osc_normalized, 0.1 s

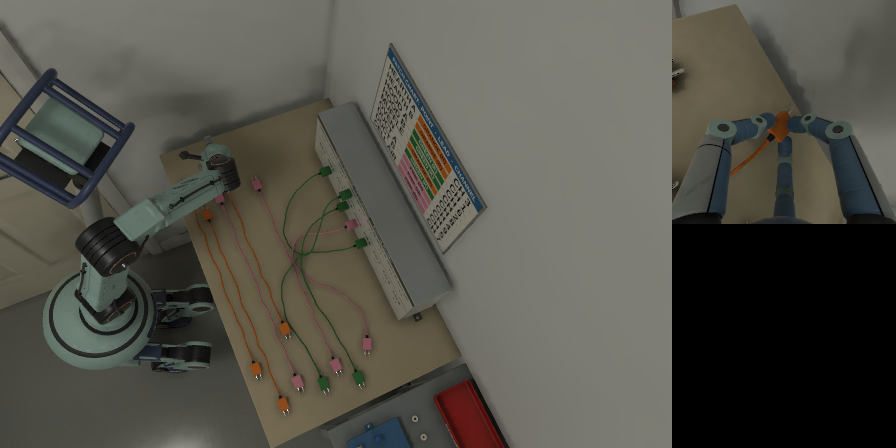R 264 425 57, -26 66 -71, 67 65 35, 20, tips 0 -20 146, 11 6 142, -18 12 146. Base. Camera 496 -347 1478, 9 35 -93, 100 -4 8

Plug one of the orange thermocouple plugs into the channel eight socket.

[0.000, 0.000, 0.000, 0.000, 0.000, 0.000, 0.93, 0.000, 0.000, 0.000, 0.000, 0.000, 0.000, 0.000, 0.000, 0.000, 0.000, 0.000, 0.000]
